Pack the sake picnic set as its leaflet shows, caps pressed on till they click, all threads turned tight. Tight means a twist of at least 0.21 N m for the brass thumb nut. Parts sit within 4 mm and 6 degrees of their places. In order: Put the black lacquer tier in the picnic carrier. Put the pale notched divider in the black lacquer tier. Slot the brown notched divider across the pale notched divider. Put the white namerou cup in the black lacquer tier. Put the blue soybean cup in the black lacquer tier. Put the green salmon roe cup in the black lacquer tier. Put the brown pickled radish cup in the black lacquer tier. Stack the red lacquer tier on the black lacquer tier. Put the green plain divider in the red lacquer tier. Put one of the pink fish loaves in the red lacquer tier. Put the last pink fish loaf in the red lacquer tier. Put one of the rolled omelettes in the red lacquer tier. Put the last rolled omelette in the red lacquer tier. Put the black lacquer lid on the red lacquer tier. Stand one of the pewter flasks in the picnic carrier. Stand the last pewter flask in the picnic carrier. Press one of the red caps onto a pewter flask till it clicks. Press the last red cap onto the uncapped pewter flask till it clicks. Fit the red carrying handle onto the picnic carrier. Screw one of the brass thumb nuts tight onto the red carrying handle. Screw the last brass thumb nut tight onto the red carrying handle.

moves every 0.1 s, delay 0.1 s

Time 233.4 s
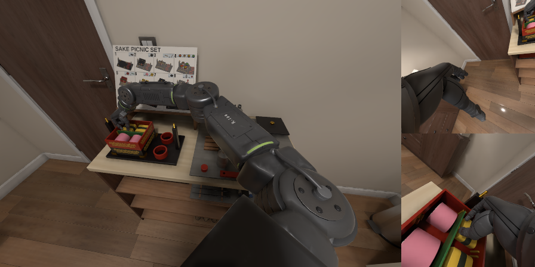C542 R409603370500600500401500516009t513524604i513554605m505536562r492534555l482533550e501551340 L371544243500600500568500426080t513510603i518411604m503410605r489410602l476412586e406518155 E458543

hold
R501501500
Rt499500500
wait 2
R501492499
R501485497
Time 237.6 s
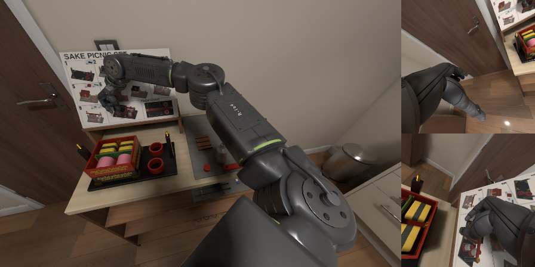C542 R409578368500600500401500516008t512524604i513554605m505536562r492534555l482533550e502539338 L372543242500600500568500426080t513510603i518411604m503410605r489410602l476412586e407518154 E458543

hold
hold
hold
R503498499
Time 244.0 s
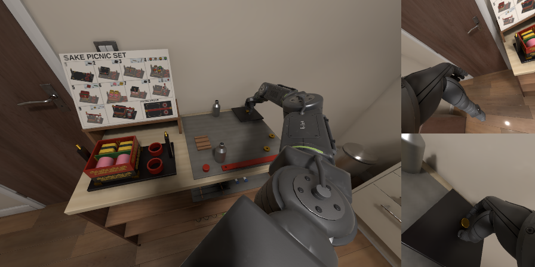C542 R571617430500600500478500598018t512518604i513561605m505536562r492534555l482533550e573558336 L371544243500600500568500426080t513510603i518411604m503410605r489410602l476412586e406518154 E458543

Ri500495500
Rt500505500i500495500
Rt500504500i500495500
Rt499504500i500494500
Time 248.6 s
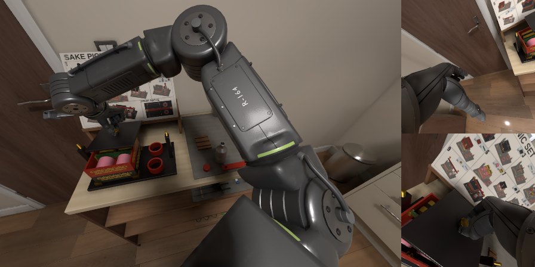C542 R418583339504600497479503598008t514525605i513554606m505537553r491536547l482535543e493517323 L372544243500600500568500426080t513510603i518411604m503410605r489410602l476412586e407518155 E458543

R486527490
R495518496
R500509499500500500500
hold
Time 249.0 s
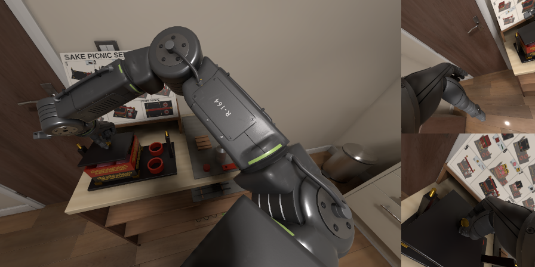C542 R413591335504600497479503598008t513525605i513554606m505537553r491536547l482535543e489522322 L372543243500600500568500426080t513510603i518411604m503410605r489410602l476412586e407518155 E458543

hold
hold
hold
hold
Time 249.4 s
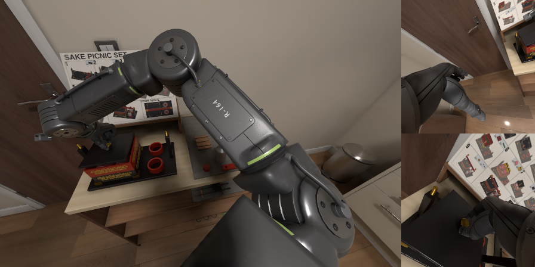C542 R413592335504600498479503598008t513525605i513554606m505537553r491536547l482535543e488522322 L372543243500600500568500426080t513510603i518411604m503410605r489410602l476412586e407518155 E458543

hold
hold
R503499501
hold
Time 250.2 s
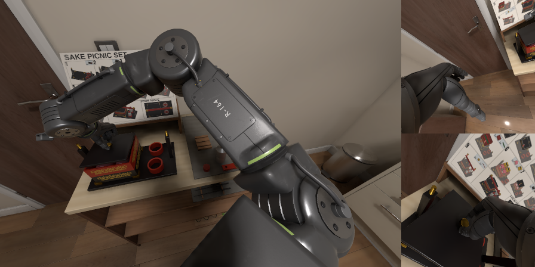C542 R413592336504600498479503598008t513525605i513554606m505537553r491536547l482535543e488522322 L372543243500600500568500426080t513510603i518411604m503410605r489410602l476412586e406518155 E458543

R502500500500498501500
R503502500501495502500
R504504500501495503500
R503505500501497502500
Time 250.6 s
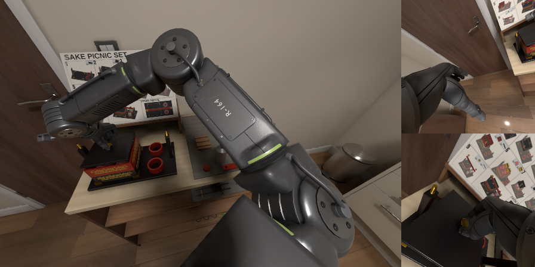C542 R414593336503600498475502597008t513525605i513554606m505537553r491536547l482535543e490522323 L372543243500600500568500426080t513510603i518411604m503410605r489410602l476412586e407518155 E458543

R501504501501499502500
R499503501
R499503501502500503500i502490497
R501504500502500504500
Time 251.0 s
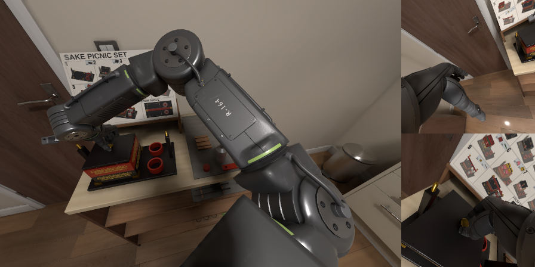C542 R413595336501600499474501597008t513525605i513554606m505537553r491536547l482535543e490522324 L372543243500600500568500426080t513510603i518411604m503410605r489410602l476412586e407518155 E458543

R503503499
R503501499501500502500
hold
hold
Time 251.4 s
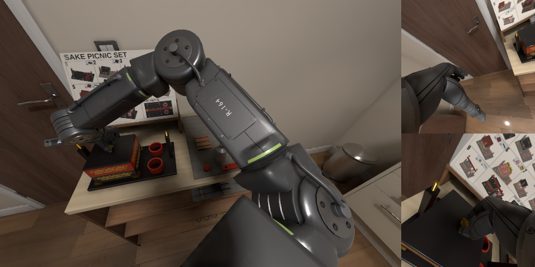C542 R413596336498600501474498597008t513525605i513553606m505537553r491536547l482535543e490523324 L372543243500600500568500426080t513510603i518411604m503410605r489410602l476412586e406518154 E458543

Rt499509497
hold
hold
Rt500505499i501494499
Rt500501500i500499500
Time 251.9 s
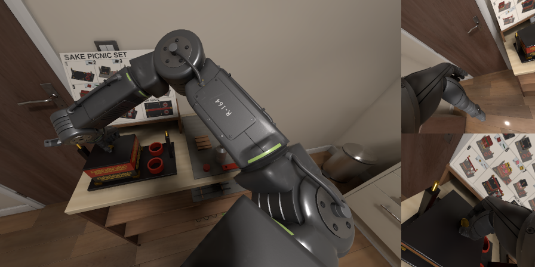C542 R413596336498600501474498597008t513525604i513553606m505537553r491536547l482535543e490522324 L372543243500600500568500426080t513510603i518411604m503410605r489410602l476412586e407518155 E458543

Rt500499500i500501500
Rt500498500i500501500
Rt500498500i500502500
Rt500497500i500502500
R501498500t500493500i500507499m500499503r500500501l500500501
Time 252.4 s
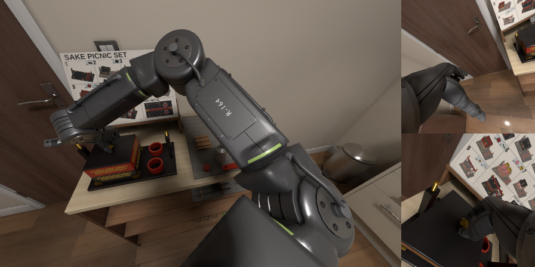C542 R413596336498600501474498597012t513522605i513556606m505537553r491536547l482535543e490522324 L372543243500600500568500426080t513510603i518411604m503410605r489410602l476412586e406518155 E458543

R502495501t500499500i500501499m500500505r501497503l500499503
R507488504t500496500i500505499m500500505r500499505l501498503
R515482509t500497500i500504500m500500505r500499503l500499504
R530481518500501500500m500500504r500500502
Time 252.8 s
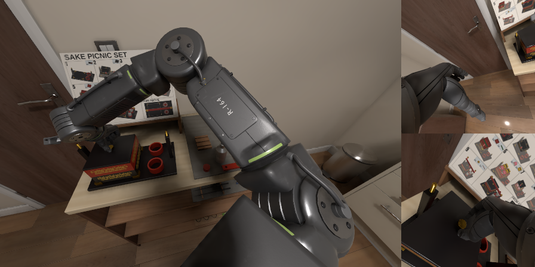C542 R414594337498600501474498597018t513518605i513560605m505537558r492534551l482533546e491522324 L372544243500600500568500426080t513510603i518411604m503410605r489410602l476412586e407518155 E458543

R545484528m500500504r500500502l500500503
R555489536e552490522
R560491540r500500502e557492521
R560492541r500500502l500500501e558495518
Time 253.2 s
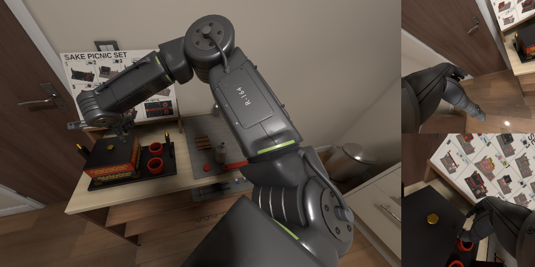C542 R428589346497600502475498597022t513516605i513563605m505537562r492534553l482533549e504518330 L372543243500600500568500426080t513510603i518411604m503410605r489410602l476412586e406518155 E458543

R560492541500501499500e560501517
R558493542e561512518
R558493543e561517516
R557494545499501499500e559519512
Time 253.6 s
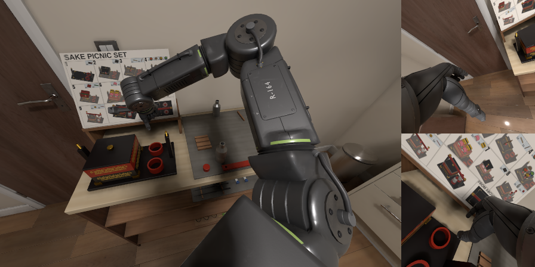C542 R447586360498600501475498597022t513515605i513563605m505537562r492534555l482533550e524517336 L371543243500600500568500426080t513510603i518411604m503410605r489410602l476412586e406518155 E458543

R557494545e558524509
R556495546
R555495547e550529503
R554495548e544528500
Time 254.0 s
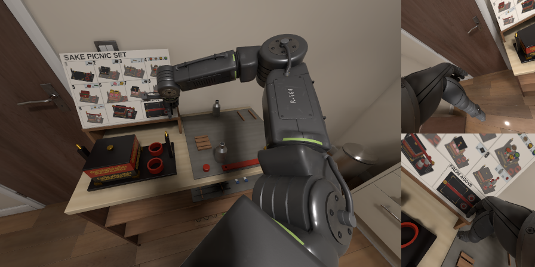C542 R466584376498600500476499597022t513515605i513563605m505537562r492534555l482533550e545525340 L371544243500600500568500426080t513510603i518411604m503410605r489410602l476412586e406518154 E458543

R553496549e538526498
R552497549e532527498
R552498550501501499500
R552499550
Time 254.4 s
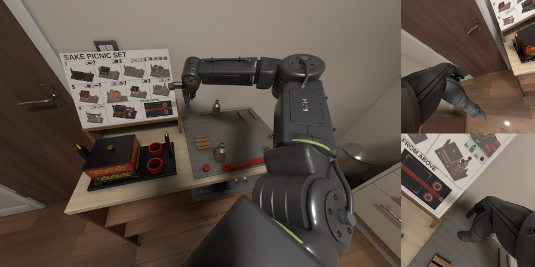C542 R484583393499600500476500597022t513515605i513563605m505537562r492534555l482533550e559534340 L371543243500600500568500426080t513510603i518411604m503410605r489410602l476412586e406518154 E458543

R551501550
R550502550
R550504551500501500500
R550506551
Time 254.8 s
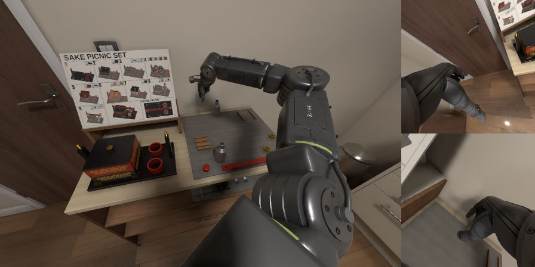C542 R501584410499600500476500597022t513515605i513563605m505537562r492534555l482533550e565541339 L371544243500600500568500426080t513510603i518411604m503410605r489410602l476412586e406518154 E458543

R548508551
R544511546
R538515540502501499500
R526519527
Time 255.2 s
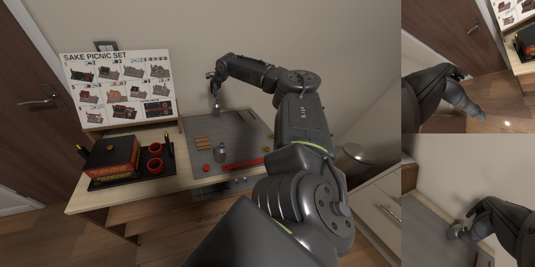C542 R518588428499600499477501597022t513515605i513563605m505537562r492534555l482533550e561544341 L371543243500600500568500426080t513510603i518411604m503410605r489410602l476412586e406518154 E458543

R515521516
R506515506
hold
R500502499500500500500
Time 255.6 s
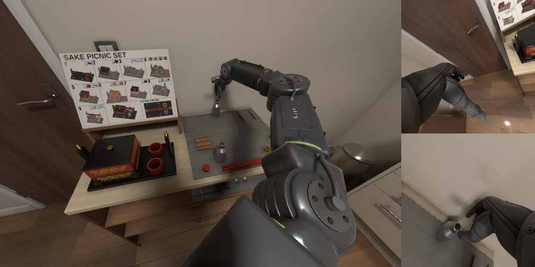C542 R522594433500600500477500597022t513515605i513563605m505537562r492534555l482533550e559546342 L371543243500600500568500426080t513510603i518411604m503410605r489410602l476412586e406518154 E458543

hold
R499499499
hold
hold
hold
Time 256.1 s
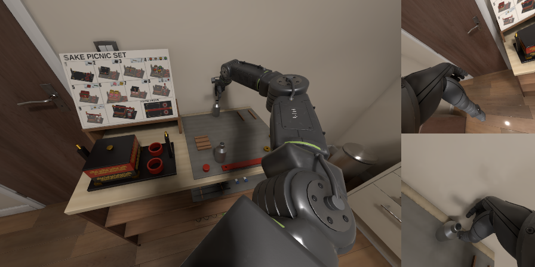C542 R522594433500600500477500597022t513515605i513563605m505537562r492534555l482533550e559547342 L371544243500600500568500426080t513510603i518411604m503410605r489410602l476412586e406518154 E458543

hold
hold
R499499498
hold
R499499498
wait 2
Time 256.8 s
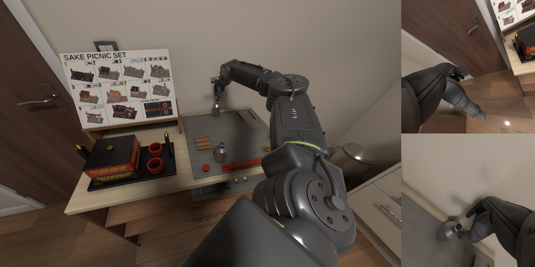C542 R522594433500600500477500597022t513515605i513563605m505537562r492534555l482533550e559547342 L371544243500600500568500426080t513510603i518411604m503410605r489410602l476412586e406518154 E458543

R501508498
R501517497
R501522498
R501521498
R501514499
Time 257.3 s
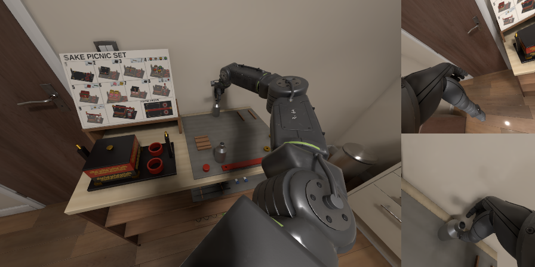C542 R522598432500600500477500597022t513515605i513563605m505537562r492534555l482533550e559548342 L371543243500600500568500426080t513510603i518411604m503410605r489410602l476412586e406518154 E458543

hold
hold
Rt500503500i500497500
Rt500505500i500495500
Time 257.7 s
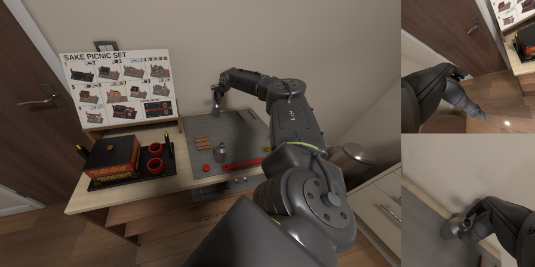C542 R522602432500600500477500597022t513515605i513563605m505537562r492534555l482533550e559550342 L371544243500600500568500426080t513510603i518411604m503410605r489410602l476412586e406518154 E458543

hold
Rt500505500i500495500
Rt500504500i500495500
Rt500504500i500495500
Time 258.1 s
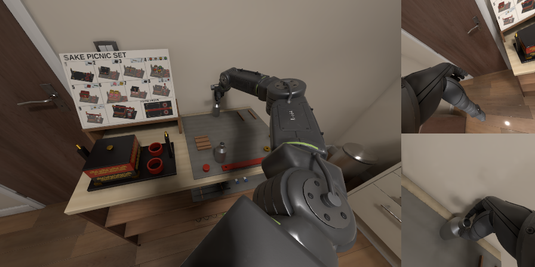C542 R522602432500600500477500597014t513521605i513558605m505537562r492534555l482533550e559550342 L371544243500600500568500426080t513510603i518411604m503410605r489410602l476412586e406518154 E458543

Rt500504500i500495500
Rt499500500i500498500
Rt500505498i500494498m500500499
Rt501511497i502488496m500500497r500500498l501500498
R499497497t501516495i502485495
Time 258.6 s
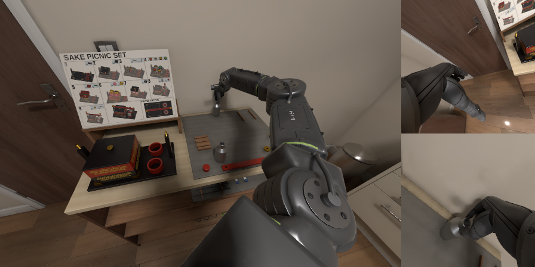C542 R522602432500600500477500597009t513523604i513554605m506537561r492534555l482533550e559550342 L371544243500600500568500426080t513510603i518411604m503410605r489410602l476412586e406518154 E458543

R497489489500499500500t501515496m500500497r500500497
R493481479500498500500m500500497l501500498
R486478462500496500500r500500498
R478480448500494500500m500500497r500500498l500500498
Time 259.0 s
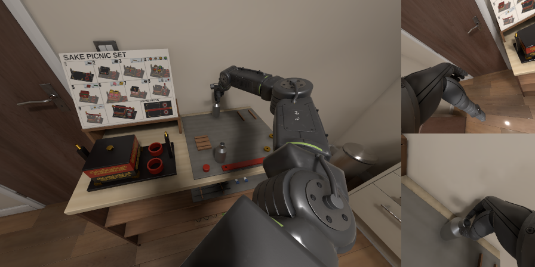C542 R520598427500600500476500597009t513524604i513553605m506537558r492534552l483533547e565548340 L371543243500600500568500426080t513510603i518411604m503410605r489410602l476412586e406518154 E458543

R471484439500494500500e531499483
R466487436500494500500m500500498r500500498l500500498e524499486
R462490437499495500500m500500498r500500498
R459491439499495500500
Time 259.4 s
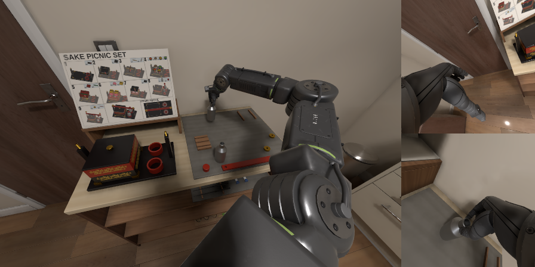C542 R511594409500600501470499595009t513524604i513553605m506537555r492534550l482533545e573548336 L371543243500600500568500426080t513510603i518411604m503410605r489410602l476412586e406518154 E458543

R456492442499495500500m500500498r500501498l500501499
R453491445499495501500
R449492447499495501500
R447491449499496500500e474482512
